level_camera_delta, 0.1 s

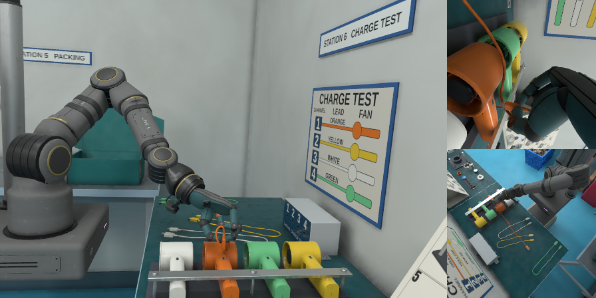R 19 267 625, 21 68 -70, 98 -15 15, 0, tips 15 29 91, 16 44 92, 6 37 53. Base. Camera 356, 1 14 99, 100 -5 0

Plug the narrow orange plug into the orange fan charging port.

R501502500499500500500t501510495i502491494m500500500
